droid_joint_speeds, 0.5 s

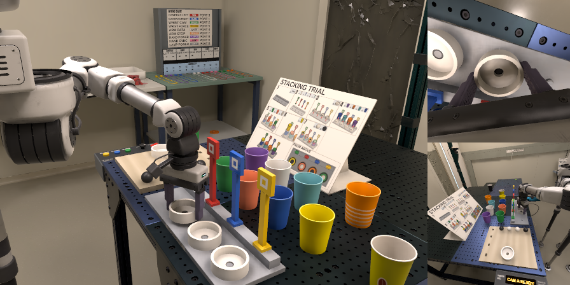R joints -74 98 98 144 91 79 80, 526 13 39, 0 0 -100, -50 87 0, 75. Torso joints 607. Base. Camera 214 -676 492, 47 81 -35, 87 -49 1

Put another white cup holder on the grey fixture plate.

[0.01, -0.02, 0.05, 0.00, 0.05, -0.02, -0.01, 0.37, 0.000, 0.000, 0.000, 0.000]
